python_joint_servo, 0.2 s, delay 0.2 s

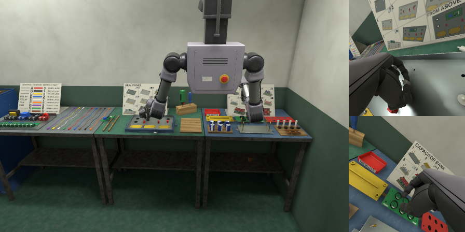R joints 3 11 124 9 -90 6, 461 -309 1006, 0 0 -100, 100 0 0, 3, tips 15 33 124, 22 60 126, 5 43 75, -11 40 66, -27 38 60. L joints 4 18 74 -12 -50 54, 485 489 805, 4 2 -100, -71 -70 -4, 1, tips 15 -34 107, 22 -56 109, 5 -44 63, -12 -42 56, -28 -40 51. Torso joints 553. Base. Camera -1225 139 1599, 91 6 -40, 6 -100 -1
right.servo_j([0.045, 0.197, 2.169, 0.159, -1.562, 0.112])
right.gripper.move(0.003)
right.move_thumb(0.015, 0.033, 0.124)
right.move_index(0.022, 0.060, 0.126)
right.move_middle(0.005, 0.043, 0.075)
right.move_ring(-0.011, 0.040, 0.066)
right.move_little(-0.027, 0.038, 0.060)
left.servo_j([0.077, 0.321, 1.284, -0.210, -0.881, 0.934])
left.gripper.move(0.001)
left.move_thumb(0.015, -0.034, 0.107)
left.move_index(0.022, -0.056, 0.109)
left.move_middle(0.005, -0.044, 0.063)
left.move_ring(-0.012, -0.042, 0.056)
left.move_little(-0.028, -0.040, 0.051)
torso.move(0.553)
base.move(0.000, 0.000, 0.000)

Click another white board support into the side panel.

right.servo_j([0.043, 0.203, 2.172, 0.163, -1.564, 0.116])
right.gripper.move(0.004)
right.move_thumb(0.016, 0.033, 0.125)
right.move_index(0.021, 0.060, 0.125)
right.move_middle(0.005, 0.043, 0.074)
right.move_ring(-0.011, 0.040, 0.067)
left.servo_j([0.074, 0.309, 1.251, -0.225, -0.852, 0.947])
left.gripper.move(0.000)
left.move_thumb(0.018, -0.056, 0.096)
left.move_index(0.020, -0.036, 0.095)
left.move_middle(0.005, -0.045, 0.063)
left.move_little(-0.027, -0.040, 0.051)
